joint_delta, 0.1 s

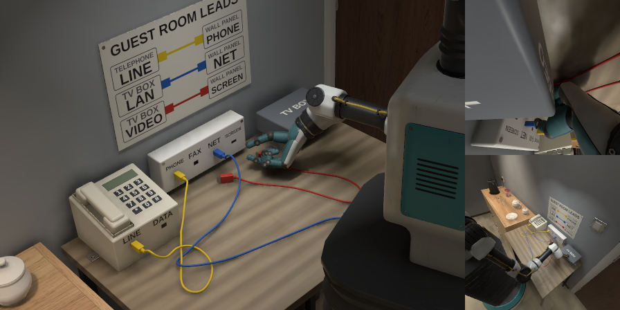R joints 10 34 79 74 -55 144, 547 -371 49, 91 42 -6, -17 23 -96, 6, tips 15 32 124, 15 62 125, 7 44 73, -10 40 64, -22 39 56. Torso joints 389. Base. Camera -204 886 1070, 44 -69 -57, -86 -50 -7

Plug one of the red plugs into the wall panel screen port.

R481464599260443611502t500498500i500502500m500499502r500500503l501500502 B500500500
